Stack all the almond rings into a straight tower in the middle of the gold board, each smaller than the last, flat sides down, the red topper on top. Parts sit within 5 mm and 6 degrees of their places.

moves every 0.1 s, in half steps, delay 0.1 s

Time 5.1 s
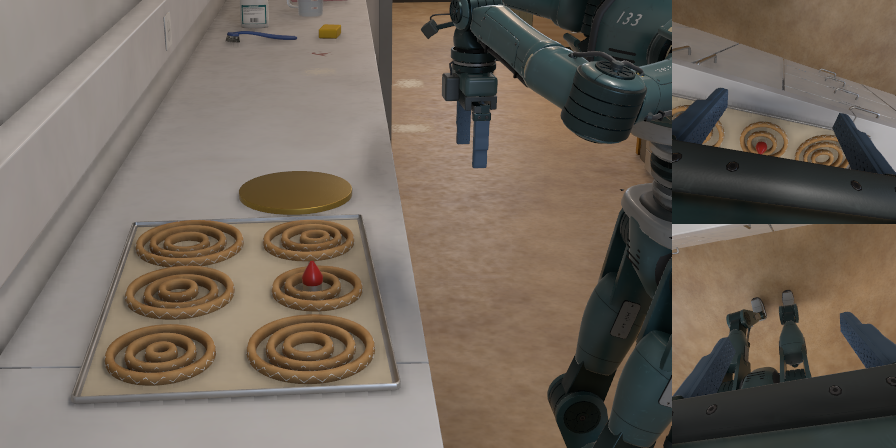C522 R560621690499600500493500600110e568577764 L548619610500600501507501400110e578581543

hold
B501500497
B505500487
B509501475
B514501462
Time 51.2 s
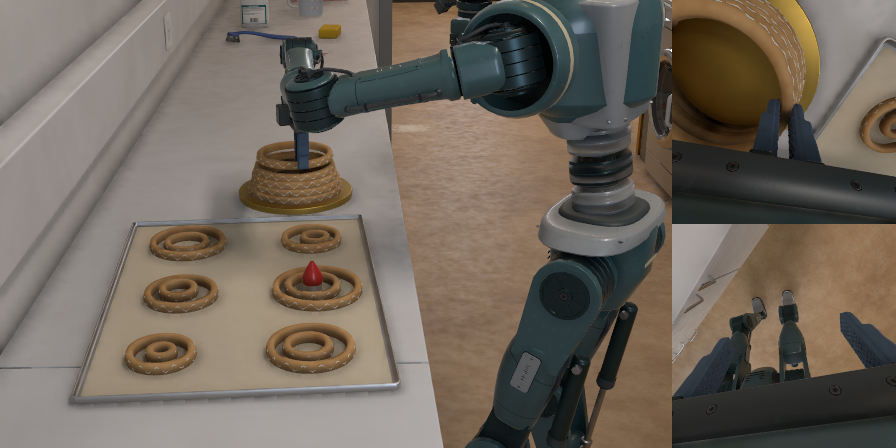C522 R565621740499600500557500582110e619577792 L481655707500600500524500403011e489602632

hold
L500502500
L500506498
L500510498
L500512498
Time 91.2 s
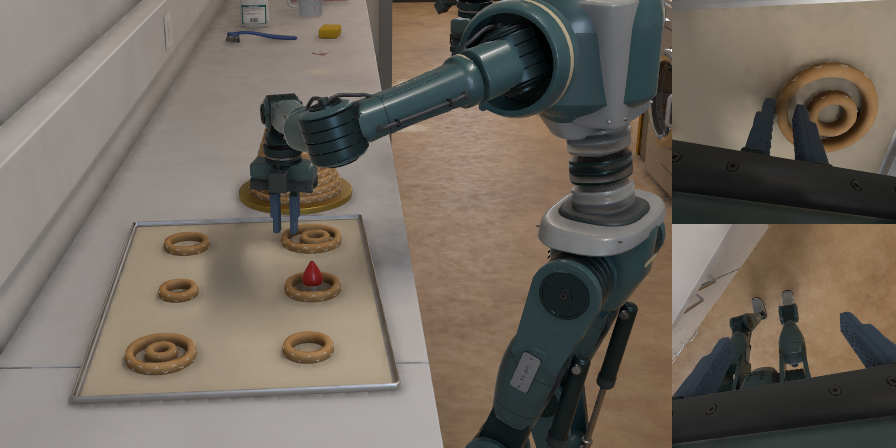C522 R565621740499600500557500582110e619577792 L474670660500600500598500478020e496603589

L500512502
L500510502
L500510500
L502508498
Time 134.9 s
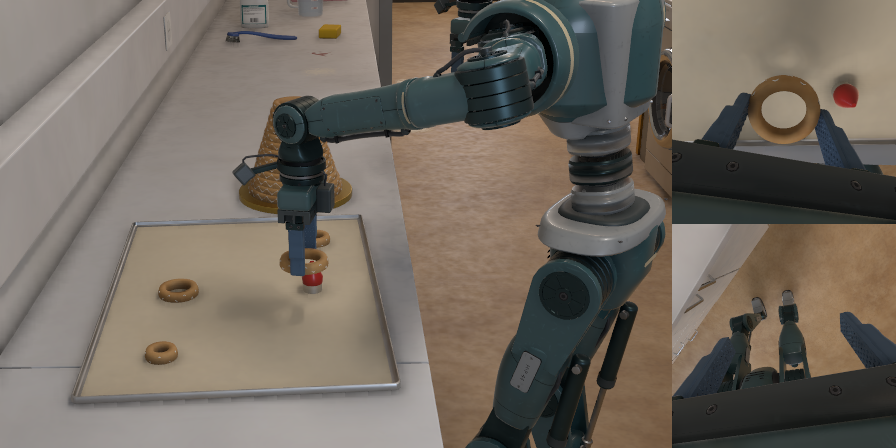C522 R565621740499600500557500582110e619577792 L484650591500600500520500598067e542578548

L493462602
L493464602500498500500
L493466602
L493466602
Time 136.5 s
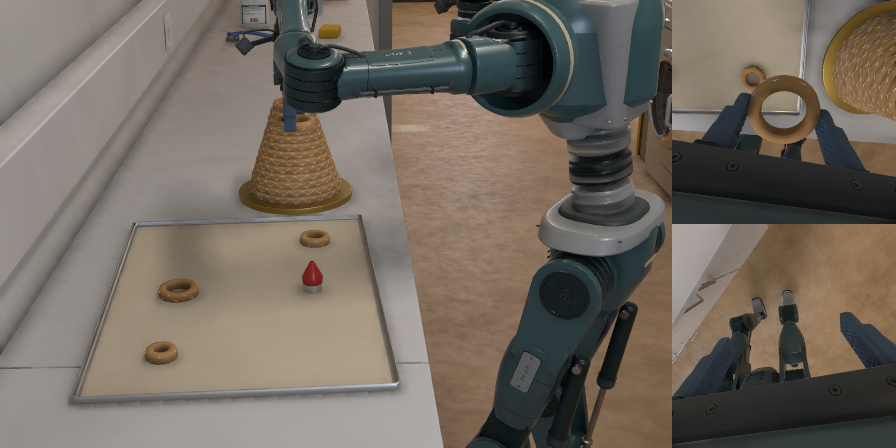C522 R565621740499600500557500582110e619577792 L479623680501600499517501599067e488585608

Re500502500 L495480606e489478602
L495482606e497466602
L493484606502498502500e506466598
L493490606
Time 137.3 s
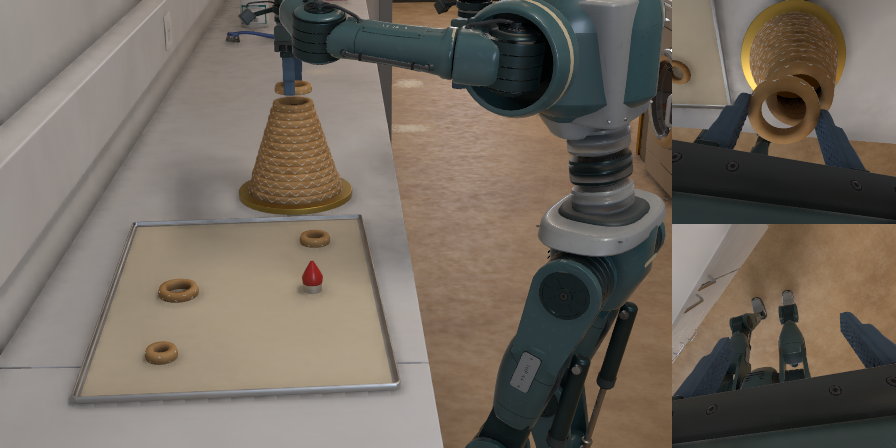C522 R566621740499600500557500582110e619577792 L477621722500600499515501599067e492579650

L498514512
L498504502
hold
hold
L500504500
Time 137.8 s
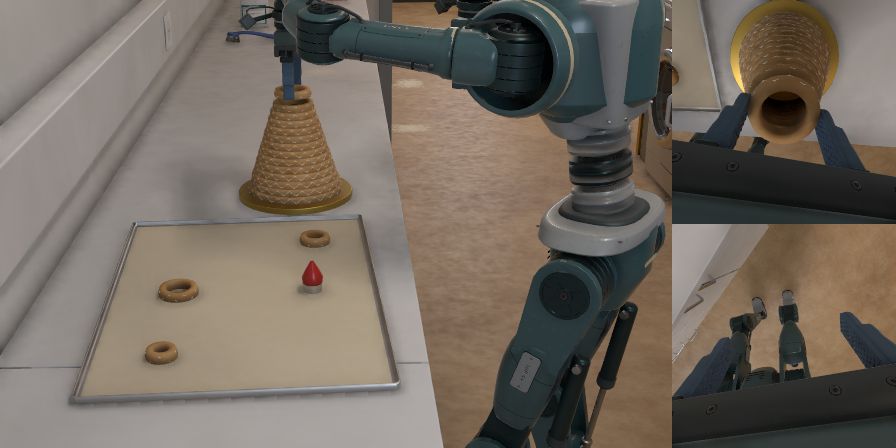C522 R565621740499600500557500582110e619577792 L476623724500600500515500599067e492579651

L500508500
L500510498
L500510498
L500508500
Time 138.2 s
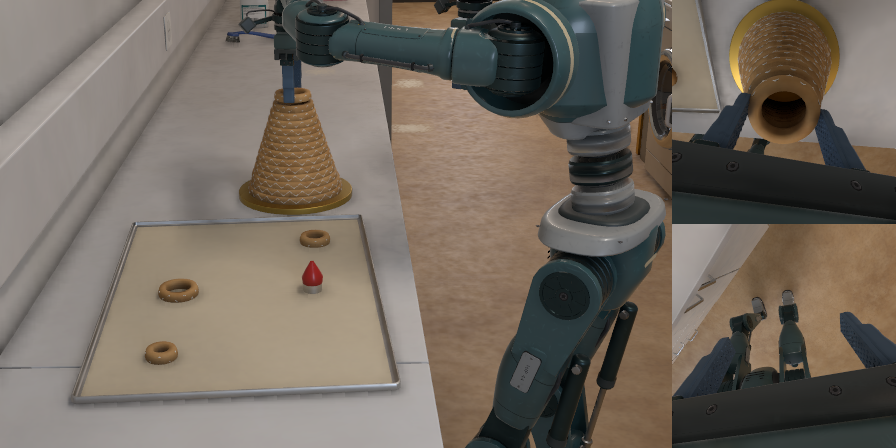C522 R565621740499600500557500582110e619577792 L477625723500600500515500599067e492580651

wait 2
L500500500
hold
L500500500500500500508
hold
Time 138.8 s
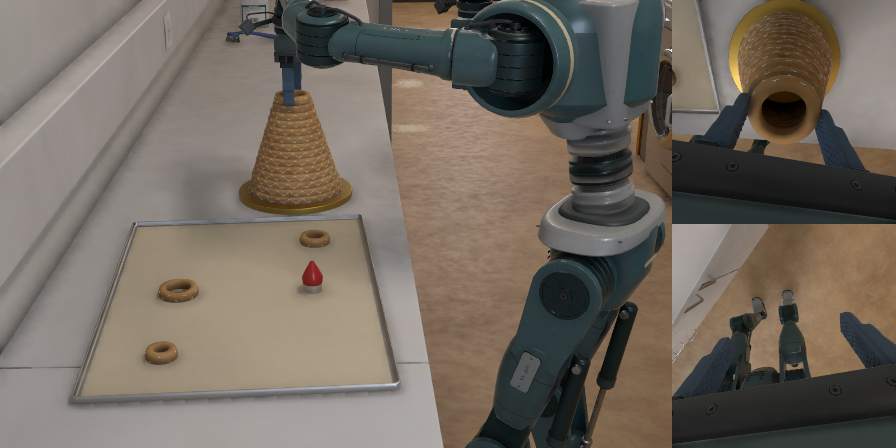C522 R565621740499600500557500582110e619577792 L476626724500600500515500599070e492581651

hold
hold
L500492500
L500476500
L496460490
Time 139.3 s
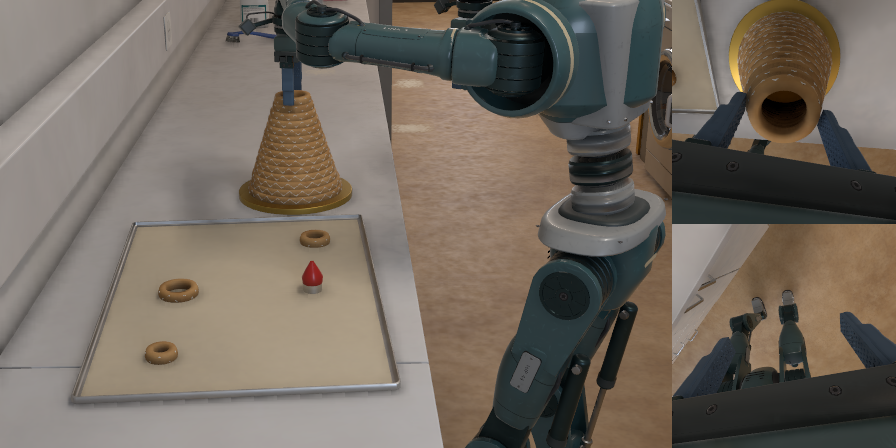C522 R565621740499600500557500582110e619577792 L476624724500600500515500599075e492579651

L491446474500502500500
L481454448
L472476421500502500500
L464500403500502500500
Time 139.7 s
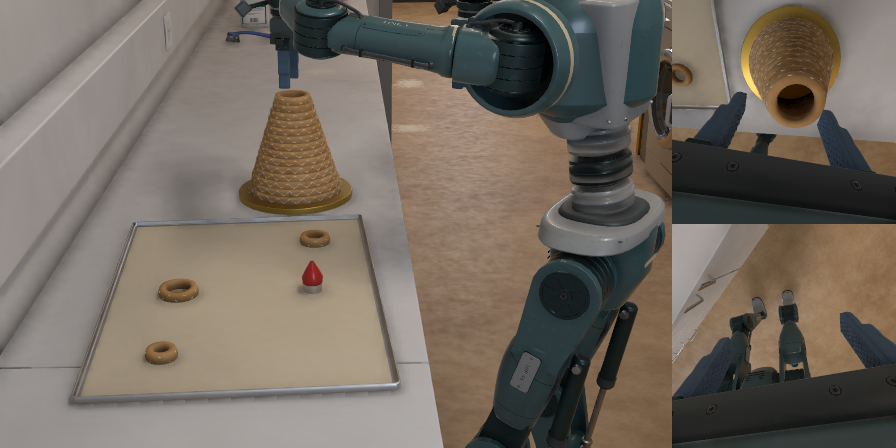C522 R566621740499600500557500582110e619577792 L474615716500600500516500599075e489576642

L463516399500504500500
L465526401
L464532405500502498500
L464536405500502498500
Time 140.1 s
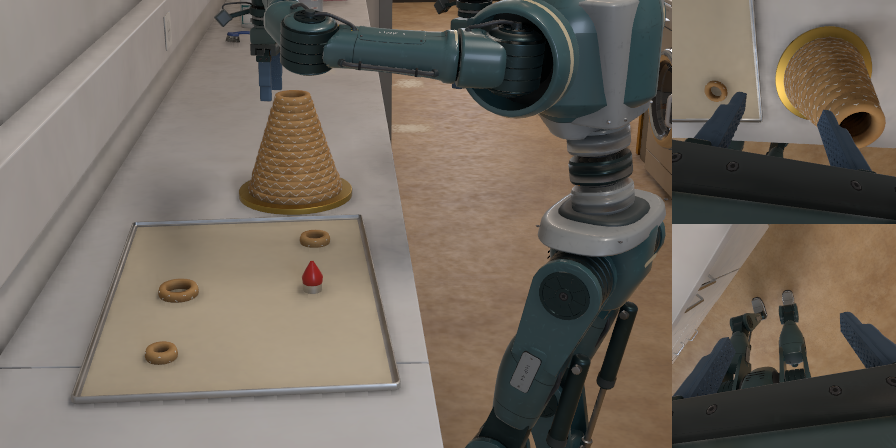C522 R565621740499600500557500582110e619577792 L466619694500600500518500598075e486580621

L466540405
L466540407498502500500
L466542407498504500500
L466544409
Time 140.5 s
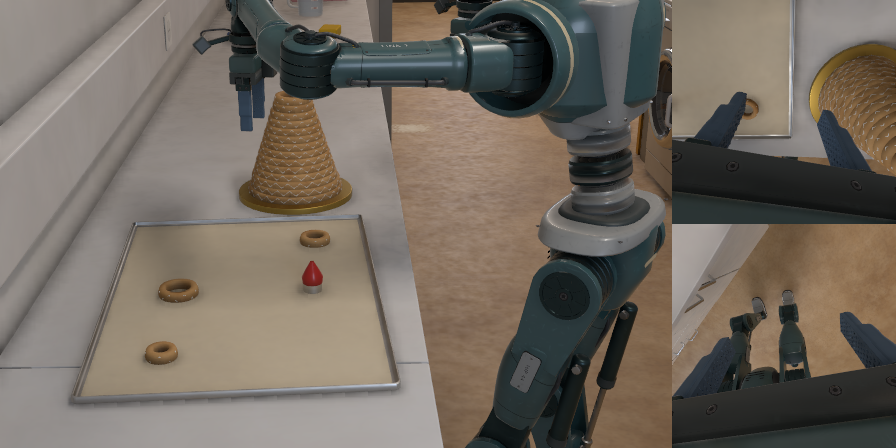C522 R565621740499600500557500582110e619577792 L458627674500600500520500598075e488584604

L466546407500502500500
L466548407500502500500
L468548411500504500500
L468548411
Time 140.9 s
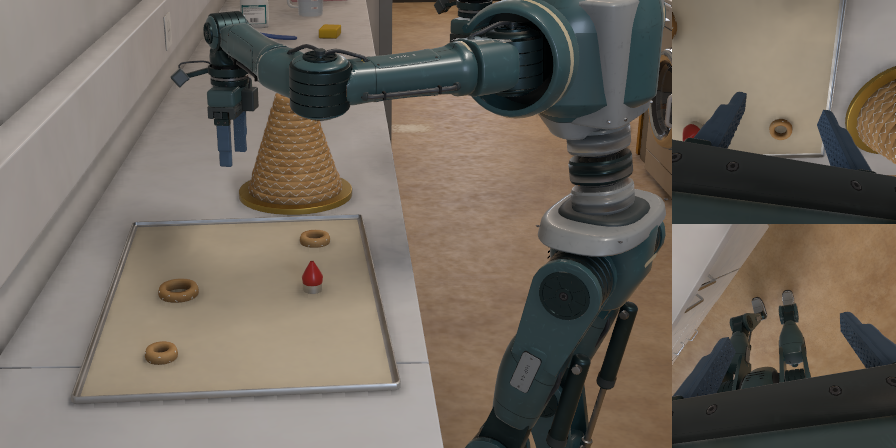C522 R565621740499600500557500582110e619577792 L451637654500600500522500598075e493588590

L468548411500502500500
L466550411500502500500
L468552413
L468554413500502500500
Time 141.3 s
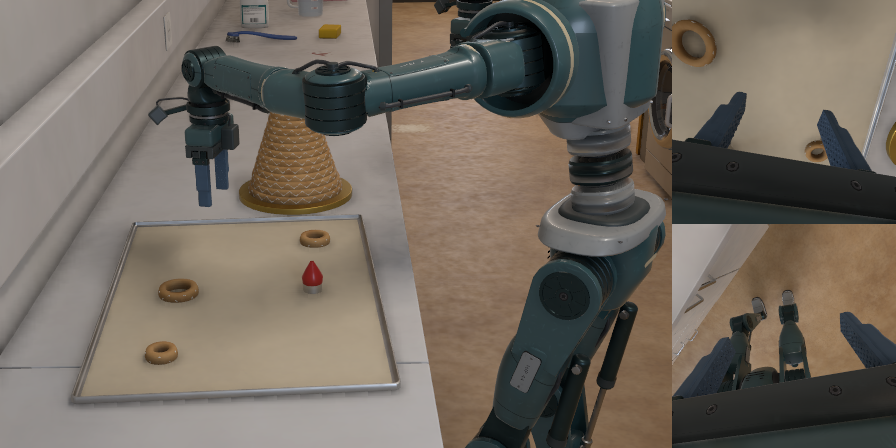C522 R565621740499600500557500582110e619577792 L444648635500600500523500597075e498590582

L468554413
L468556415500504500500e508502486
L470558417
L474554427
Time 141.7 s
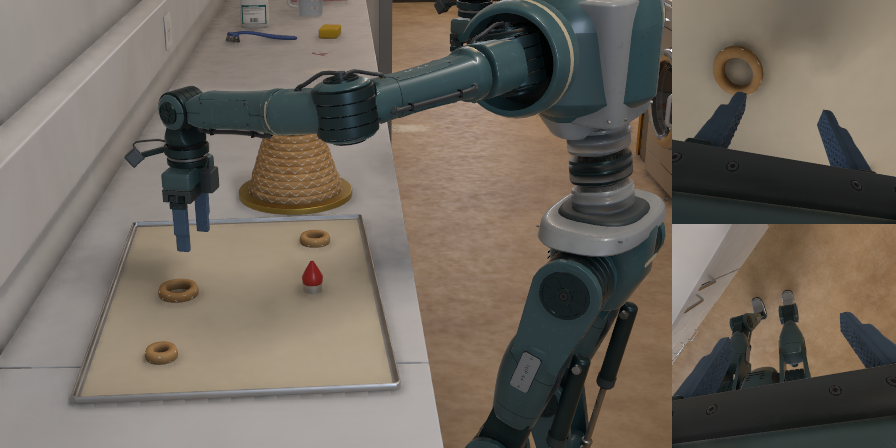C522 R566621740499600500557500582110e619577792 L437660617501600500526499597075e500591578

L481546448498502502500
L489530470
L494514488
hold
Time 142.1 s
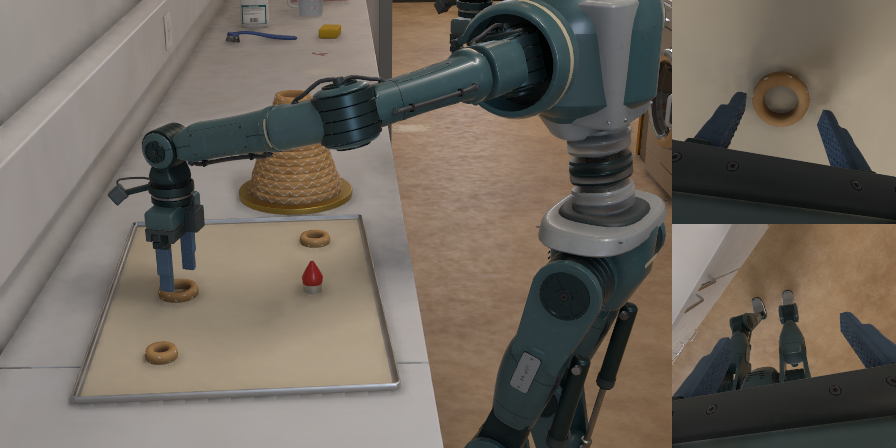C522 R565621740499600500557500582110e619577792 L433668606500600500527500596075e500593579

L500500500
hold
L500502500
L500506500
L500510500
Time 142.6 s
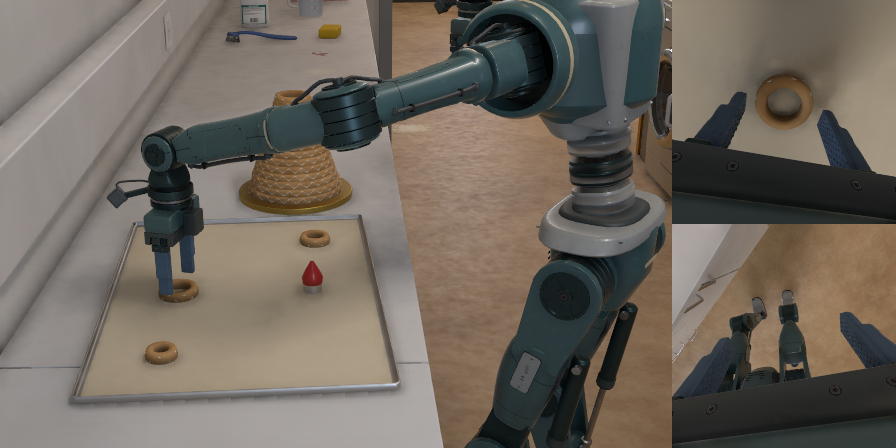C522 R565621740499600500557500582110e619577792 L433669606500600500527500596075e500594579

L500512500
L502512500
L502512500
L500510500
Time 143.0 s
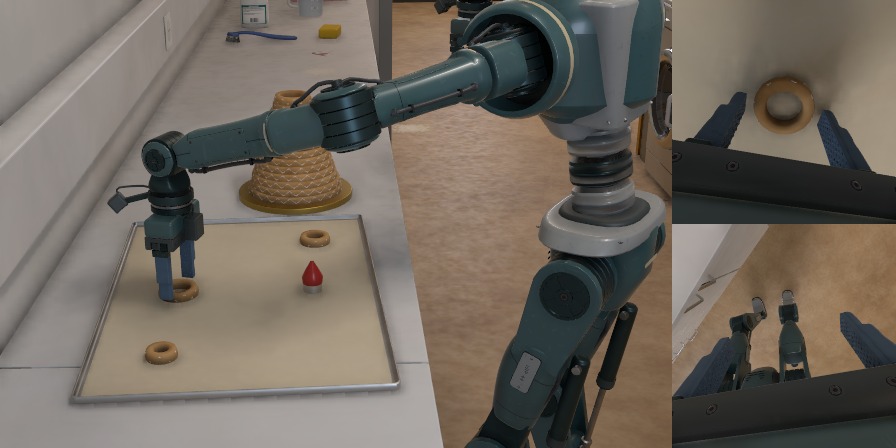C522 R565621740499600500557500582110e619577792 L433671606500600500527501596075e500594579

L498510500
L500508500
hold
L500502500
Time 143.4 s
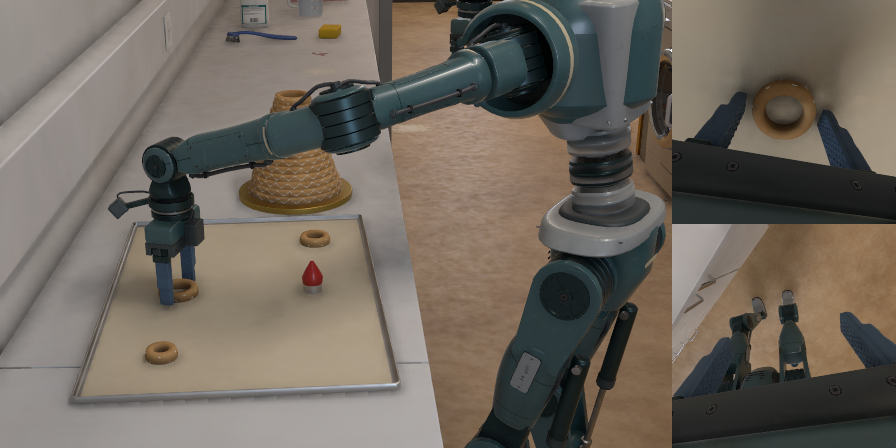C522 R565621740499600500557500582110e619577792 L433673606500600500527500596075e500595580

hold
L500500500
L500500500500500500481
hold
hold
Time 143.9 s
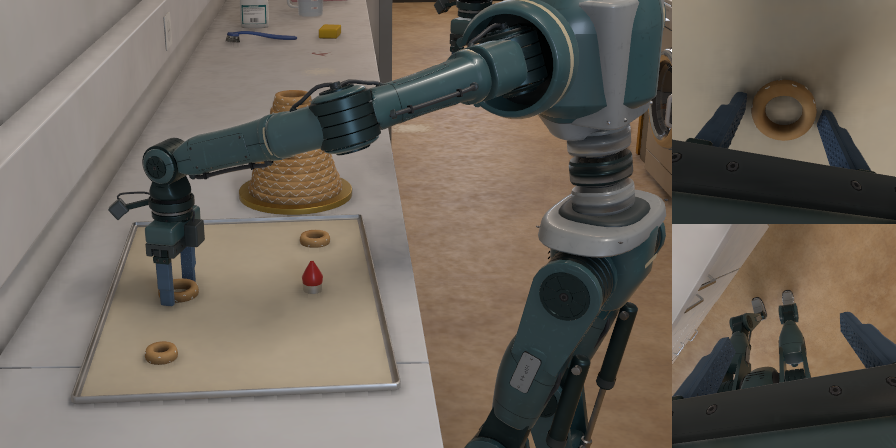C522 R565621740499600500557500582110e619577792 L433673606500600500527501596066e500595580

hold
L500490500
L500474500
L504456510502498500497
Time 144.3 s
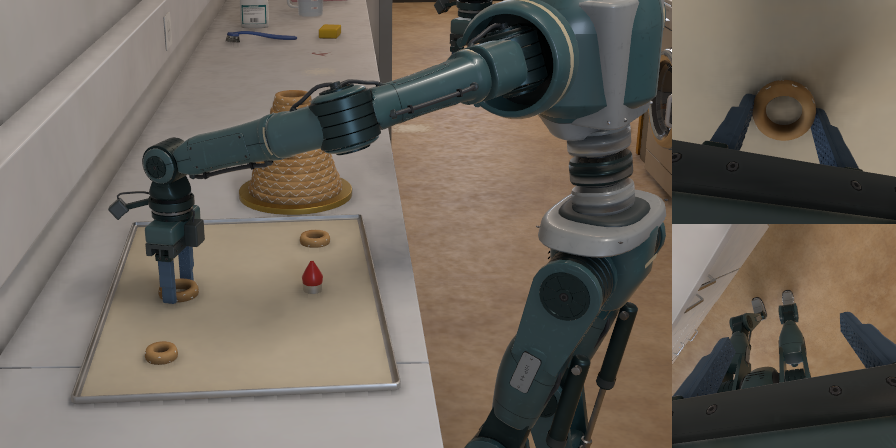C522 R565621740499600500557500582110e619577792 L433672606500600500527501596058e500594579

L511444530
L519438552500498500500
L524438571498496500500
L530442579
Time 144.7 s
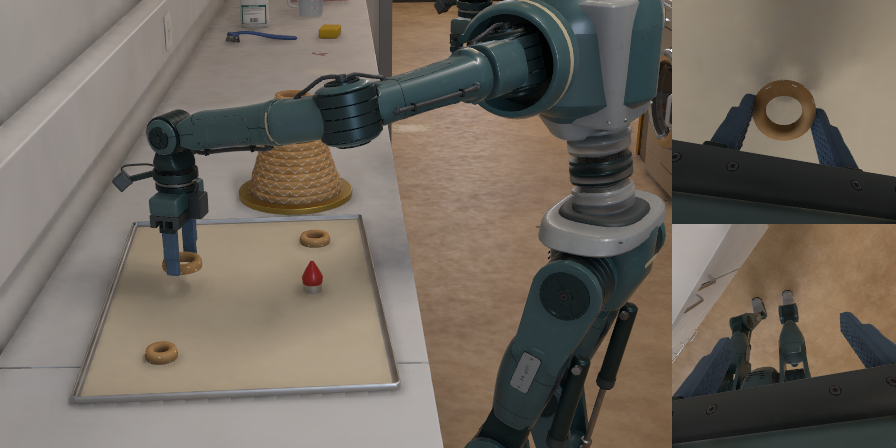C522 R565621740499600500557500582110e619577792 L436660614500600500525500597058e500591578

L532444587500496500500
L532448587
L532450589500496498500
L532452589500496498500
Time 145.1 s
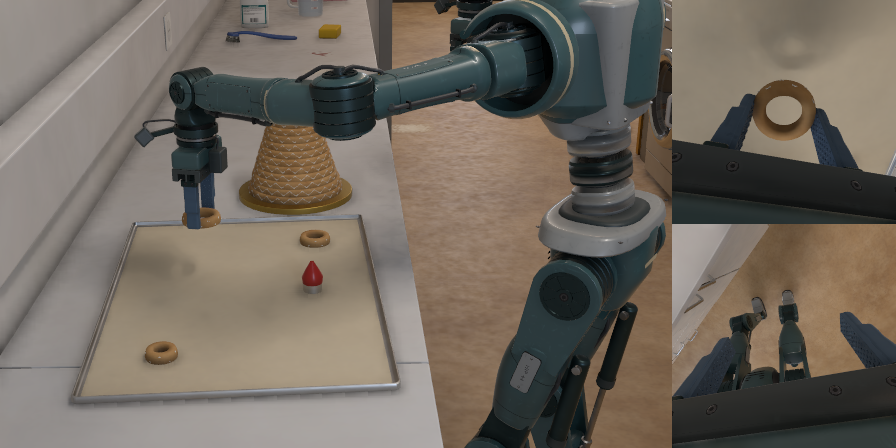C522 R565621740499600500557500582110e619577792 L443648633499600500522501597058e497589582

L532454589502496500500
L534454591502496500500e477486543
L534456591e475480551
L532456591500498500500e477484555
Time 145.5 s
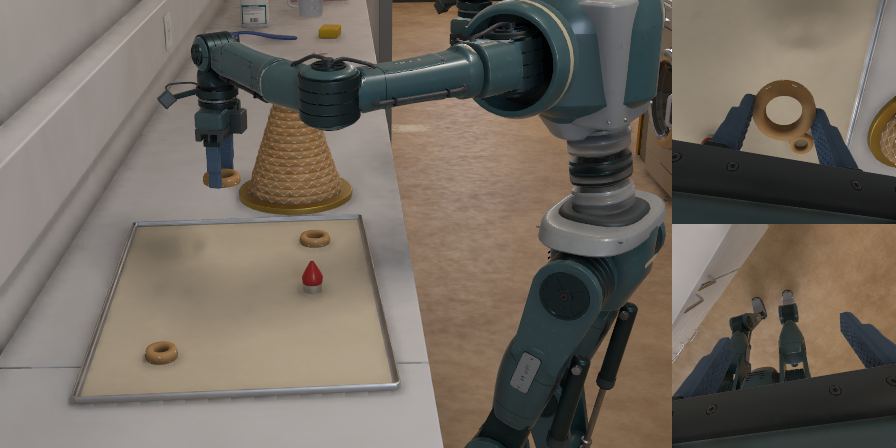C522 R565621740499600500557500582110e619577792 L450638652500600500519500598058e492586592

L532458589500496500500
L534458591500496500500
L534462591500496500500
L534462593500496500500
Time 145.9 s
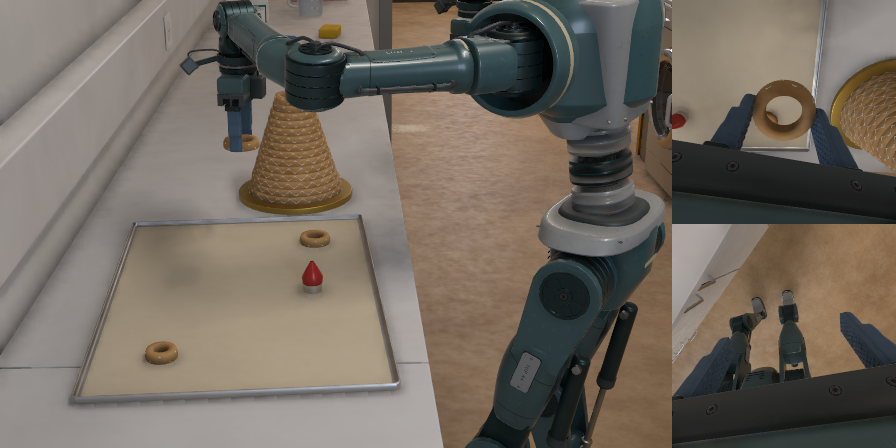C522 R565621740499600500557500582110e619577792 L457629672500600500517500599058e488584606

L534464593
L534464595502496500500
L536466595
L536470597500496500500
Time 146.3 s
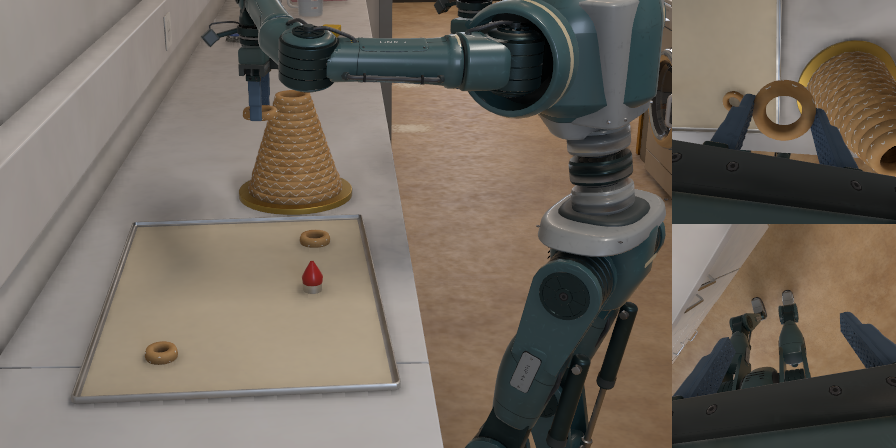C522 R565621740499600500557500582110e619577792 L465621692500600500514500599058e486580623

L536472597500496500500
L536480597500496500500
L536488597
L530504583502498500500
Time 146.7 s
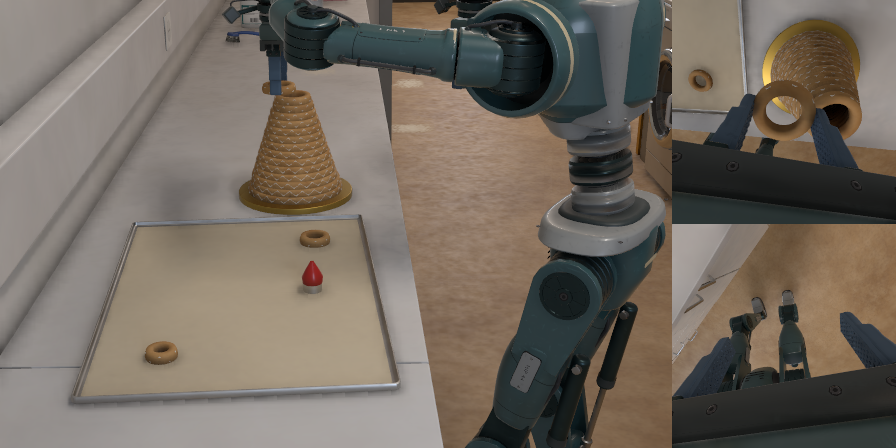C522 R565621740499600500557500582110e619577792 L473616713500600500511500599058e490577644

L521522557502498500500
L509526530500498500500
L504514512
hold
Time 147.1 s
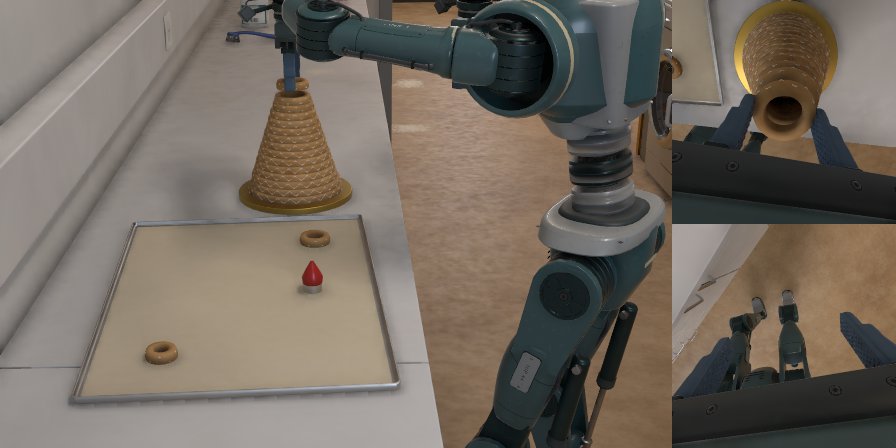C522 R565621740499600500557500582110e619577792 L477620724500600500510500599058e492578651

hold
hold
hold
hold
L498504500
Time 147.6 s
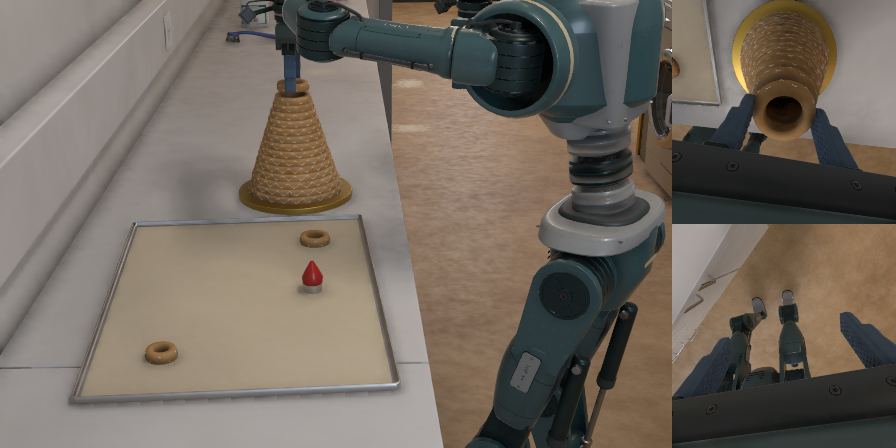C522 R565621740499600500557500582110e619577792 L477620724500600500510500599058e492578651

L498508500
L498512500
L500512500
hold
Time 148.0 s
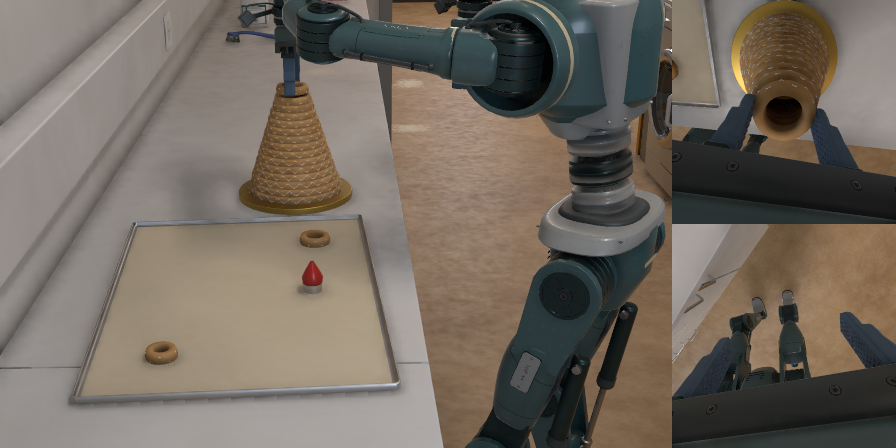C522 R565621740499600500557500582110e619577792 L476622724500600500510500599058e492579651

hold
hold
L500500500500500500508
hold
hold
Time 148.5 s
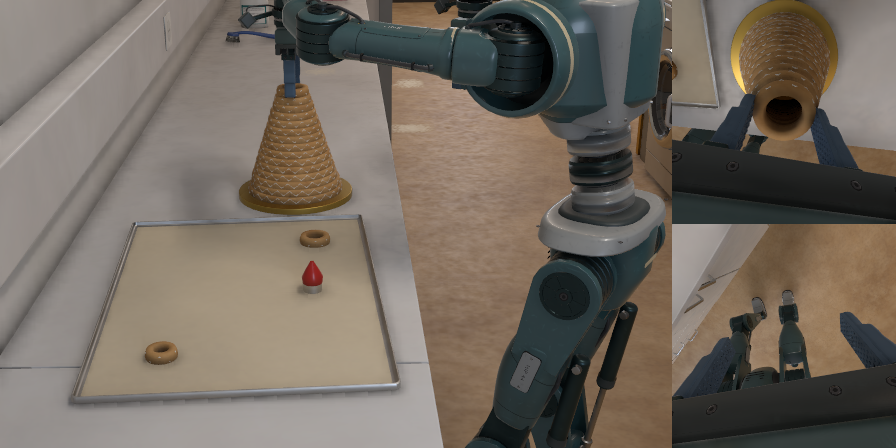C522 R565621740499600500557500582110e619577792 L476622724500600500510500599065e492579651

hold
L500492500
L500476500
L502456492
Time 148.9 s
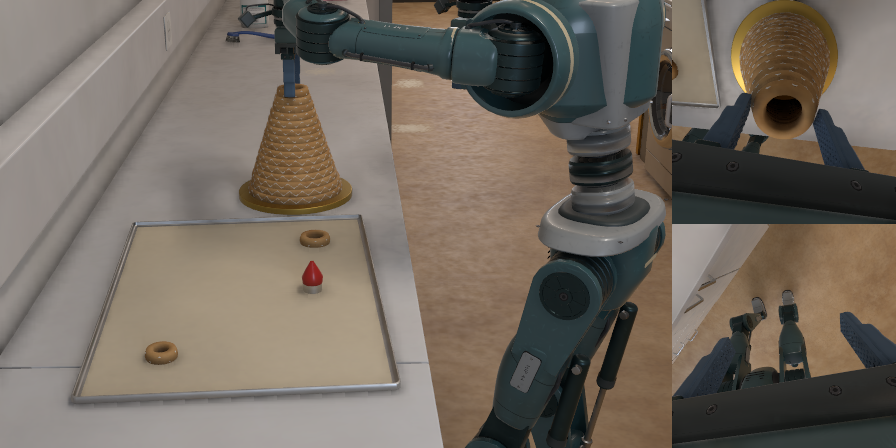C522 R565621740499600500557500582110e619577792 L476620724500600500510500599066e492578651

L505438478500502500500
L507444450500504500500e487464454
L512474418500506500500e478472411
L515510398e475500391
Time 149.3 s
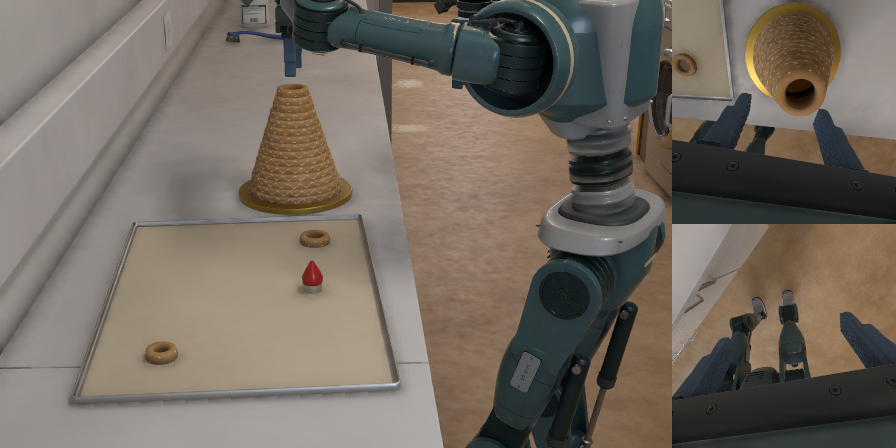C522 R566621740499600500557500582110e619577792 L478610713499600500513500599066e490572641

L517538394500504500500e479524387
L517554400500506498500e489528392
L516564406498506498500e497532400
L516570408498506498500
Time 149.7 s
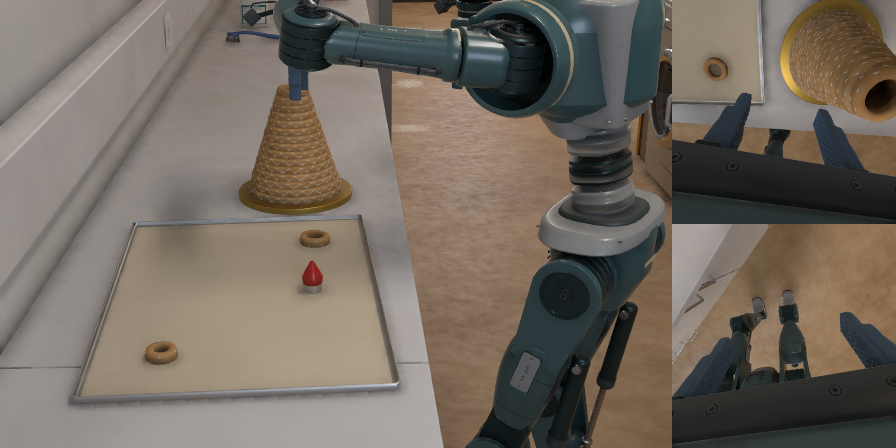C522 R566621740499600500557500582110e619577792 L481620692500600500516500599066e487577618

L514574412500506500500
L514580416500506500500
L514582422498506500500
L512586428498504498500
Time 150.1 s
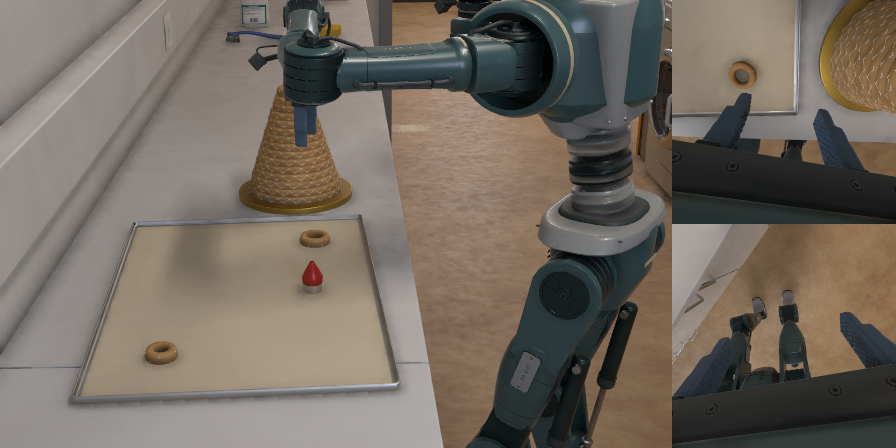C522 R565621740499600500557500582110e619577792 L485637674500600500521500598066e490585599

L510590432500504498500
L510596438500506500500
L509598450500506500500
L507594462500506500500
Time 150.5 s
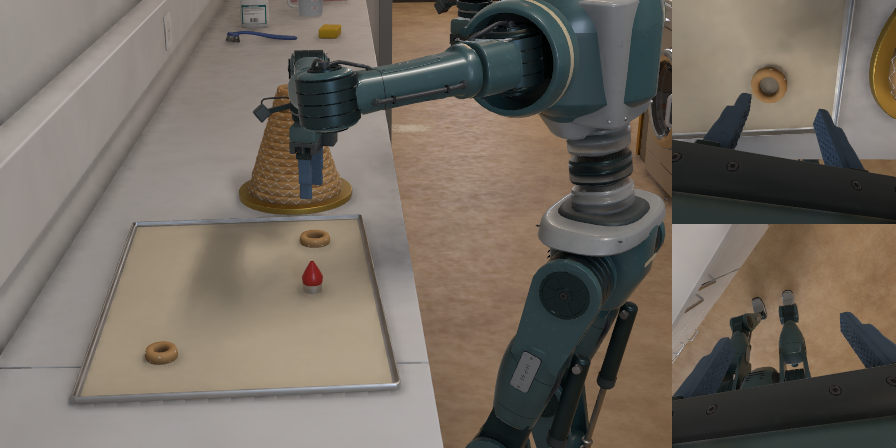C522 R565621740499600500557500582110e619577792 L487657661500600500525500597066e495592587

L503576478
L500548490
L500522498
hold
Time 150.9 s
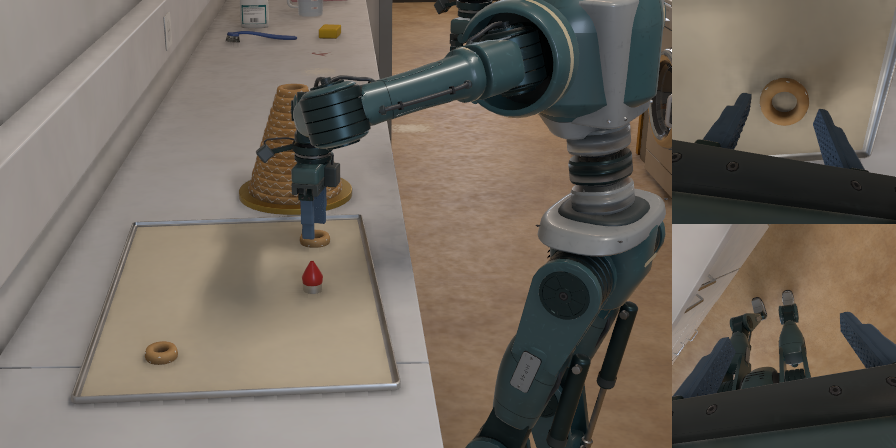C522 R565621740499600500557500582110e619577792 L487669658500600500526500597066e496595585

hold
L500498500500502500500
hold
hold
L500502500
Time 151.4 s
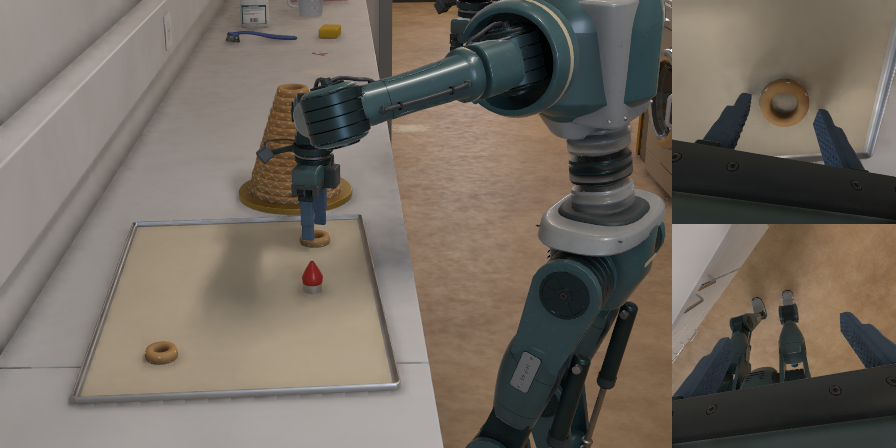C522 R565621740499600500557500582110e619577792 L487668658500600500527500596066e496595585

L500506500
L500510500
L500512502
L500512500
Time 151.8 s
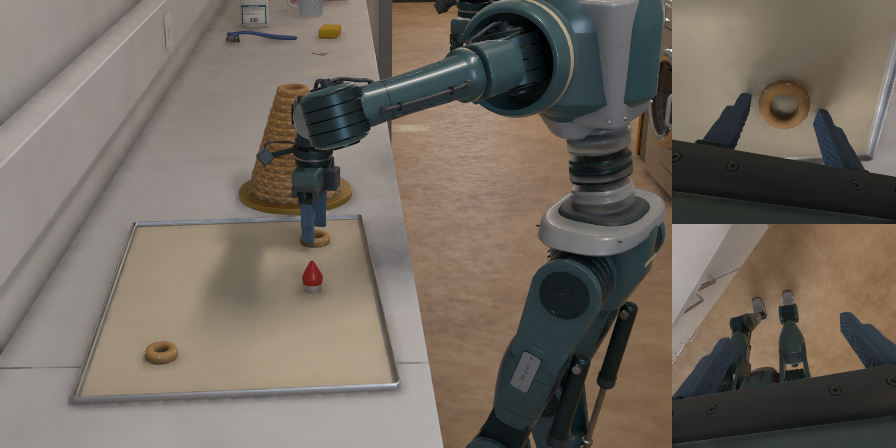C522 R565621740499600500557500582110e619577792 L487670658500600500527500596066e496596586

L500510500
L500510500
L500512500
L500510500
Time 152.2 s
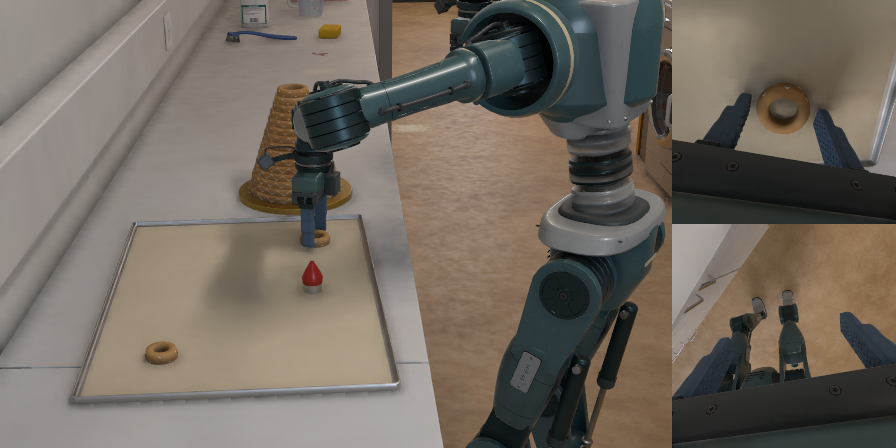C522 R565621740499600500557500582110e619577792 L487673658500600500527500596066e496596586

hold
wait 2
L500500500500500500482
hold
hold
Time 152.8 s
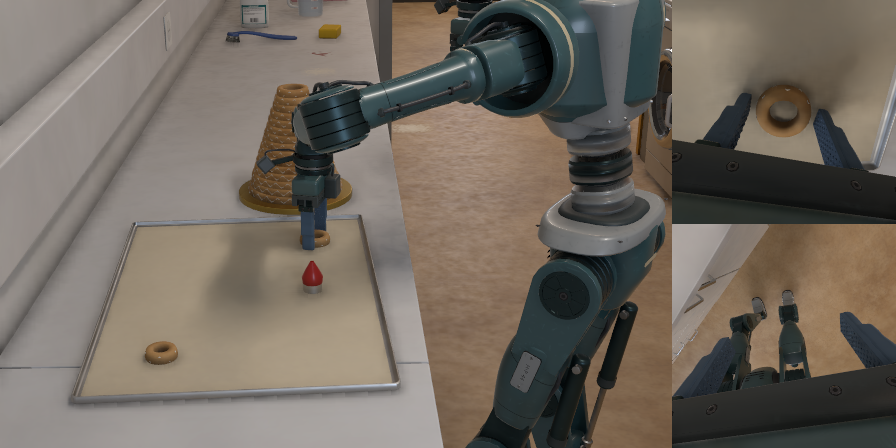C522 R565621740499600500557500582110e619577792 L487673658500600500527500596061e496597586

hold
L500500500500500500495
hold
L500490500
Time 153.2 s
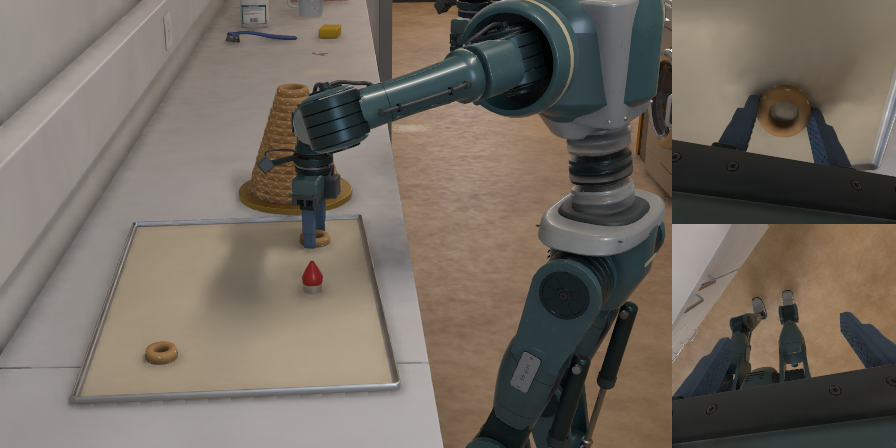C522 R565621740499600500557500582110e619577792 L487673658500600500527500596049e496597586

L500474500
L500452500500500500508
L500430502
L500412510498504500500
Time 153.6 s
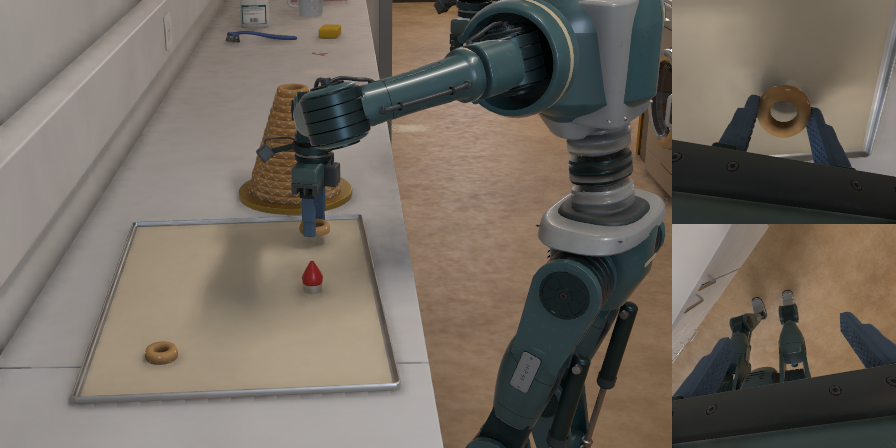C522 R565621740499600500557500582110e619577792 L487664658500600501527499596049e496594585

L497400520
L495396530500504500500
L493398542500504500500e479466535
L491406554500506500500
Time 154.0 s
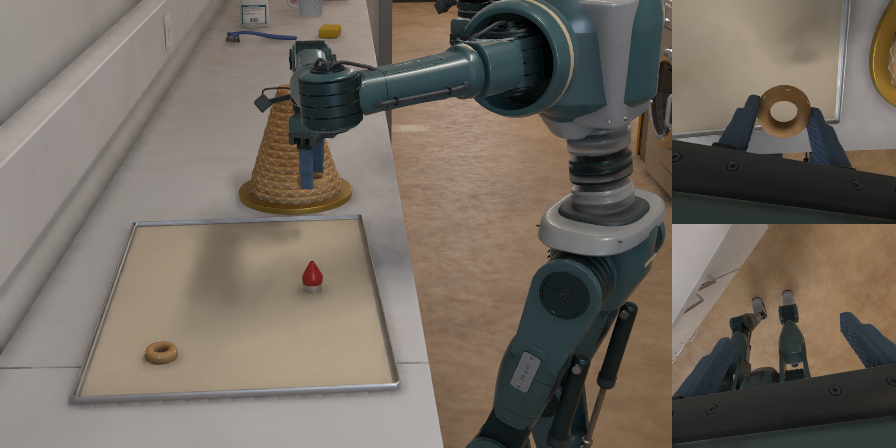C522 R565621740499600500557500582110e619577792 L486642664500600500530500595050e494588589

L490414564500506500500
L488422574500504500500
L486430584500504500500
L486440592500504500500
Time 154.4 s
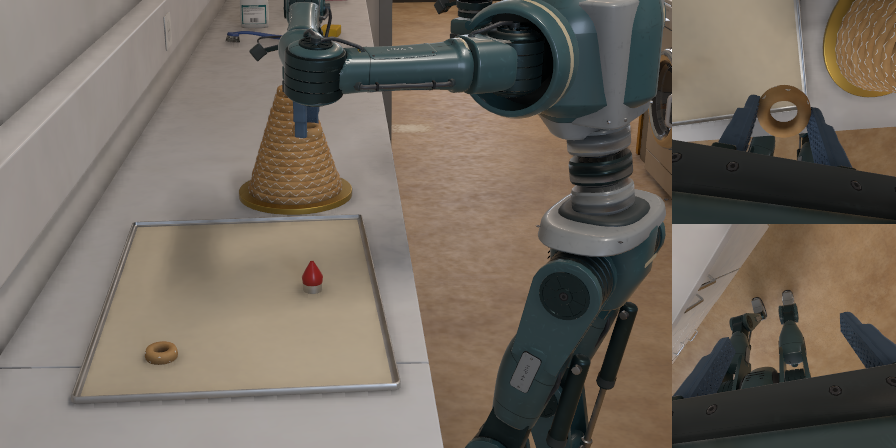C522 R565621740499600500557500582110e619577792 L484624680500600500534500594050e488582606

L486450596500504500500
L483460600500504500500
L481470604502506500500
L481480604
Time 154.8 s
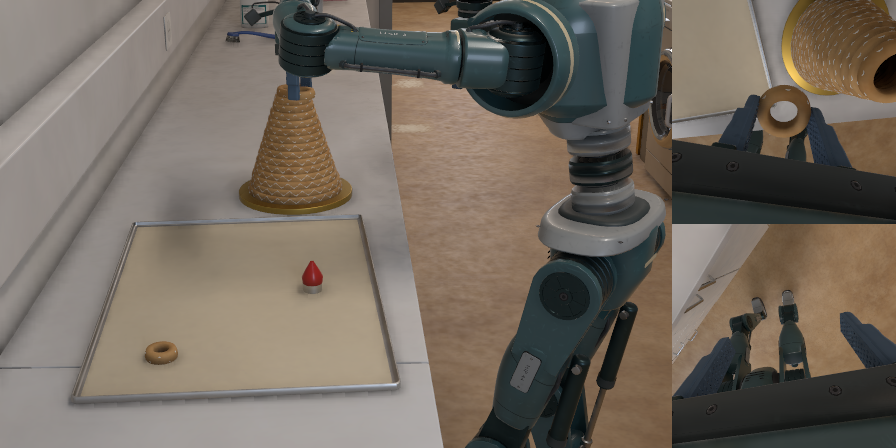C522 R565621740499600500557500582110e619577792 L480615701501600500537500593050e487577629

L481490606500504502500
L484502596500504502500
L488514572502504502500
L491516544
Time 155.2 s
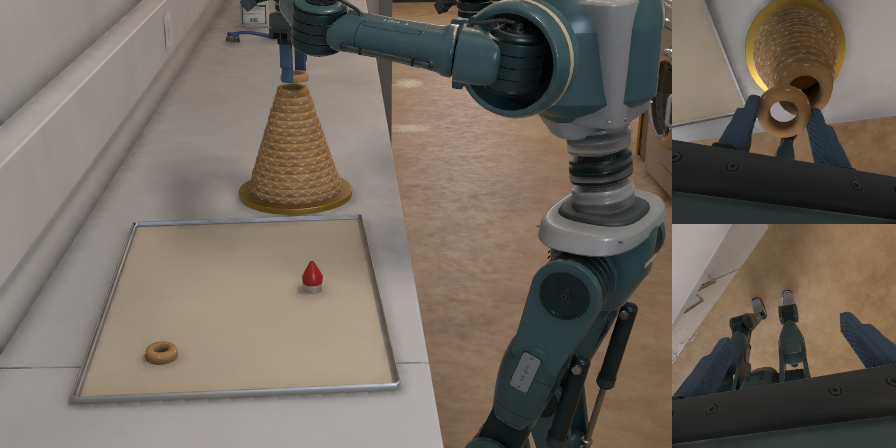C522 R566621740499600500557500582110e619577792 L477615721500600500540500592050e492575649

L494512518
hold
hold
hold
L500502500
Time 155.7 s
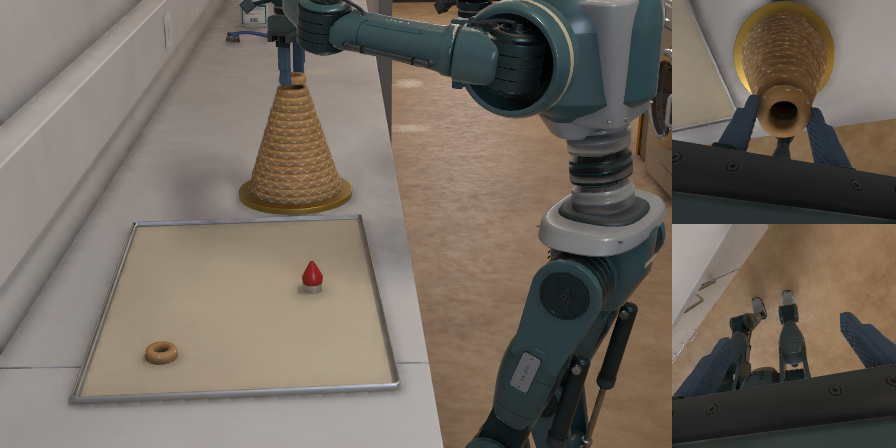C522 R565621740499600500557500582110e619577792 L477616723500600500540500592050e493575651

L500506500
L500510500
L500510500
L500508500
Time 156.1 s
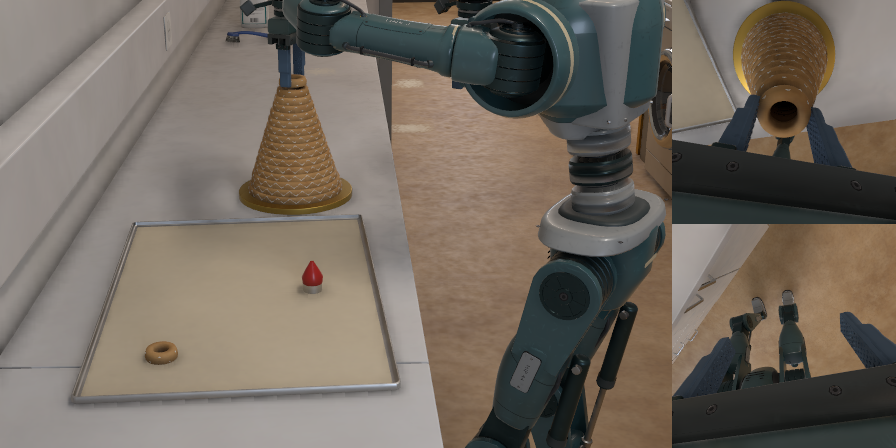C522 R565621740499600500557500582110e619577792 L477618724500600500540500592050e492576651

hold
hold
hold
L500500500500500500510
L500500500500500500507
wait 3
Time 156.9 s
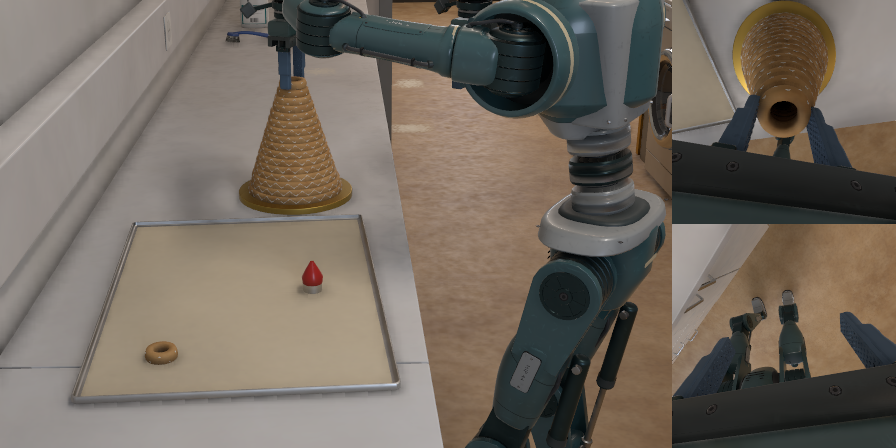C522 R565621740499600500557500582110e619577792 L477618723500600500540500592050e492576651

hold
L500492500
L500478500
L496464486
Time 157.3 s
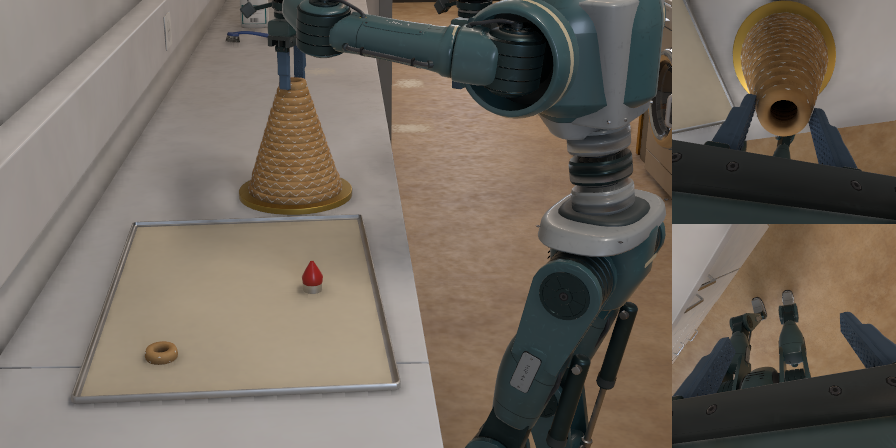C522 R565621740499600500557500582110e619577792 L477617723500600500540500592057e493575651

L491460460
L484470432500498500500
L476488409
L473502399500498498500
